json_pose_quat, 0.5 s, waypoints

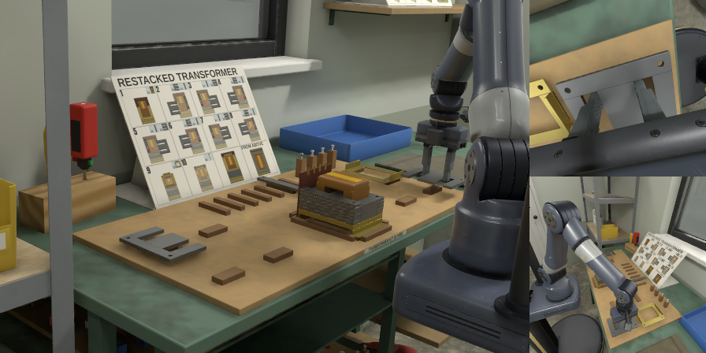R 344 -350 936, 1 1 -100, -100 0 -1, 44. Base. Camera -356 1169 1375, 60 -75 -28, -77 -64 6
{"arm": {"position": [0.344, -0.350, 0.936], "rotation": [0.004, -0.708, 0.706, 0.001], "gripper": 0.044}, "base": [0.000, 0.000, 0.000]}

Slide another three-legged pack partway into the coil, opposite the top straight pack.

{"arm": {"position": [0.356, -0.163, 0.985], "rotation": [0.002, -0.711, 0.703, 0.005], "gripper": 0.034}}
